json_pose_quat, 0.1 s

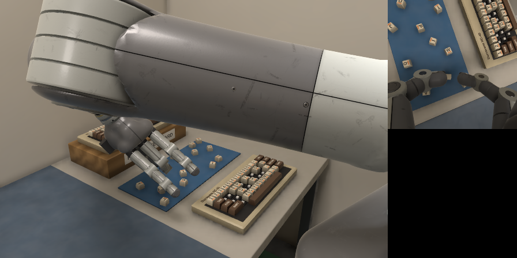R 617 72 81, -13 -54 -83, -99 4 13, 16, tips 0 -21 157, 30 124 157, 0 18 160, -30 125 157. Camera -16 405 497, 76 -51 -41, -56 -83 0
{"arm": {"position": [0.617, 0.072, 0.081], "rotation": [0.249, 0.677, -0.676, 0.151], "gripper": 0.016, "thumb": [0.000, -0.021, 0.157], "index": [0.030, 0.124, 0.157], "middle": [0.000, 0.018, 0.160], "ring": [-0.030, 0.125, 0.157]}}

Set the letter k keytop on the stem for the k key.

{"arm": {"position": [0.618, 0.073, 0.067], "rotation": [0.256, 0.659, -0.693, 0.142], "gripper": 0.015, "thumb": [0.000, -0.021, 0.158], "index": [0.030, 0.125, 0.157]}}
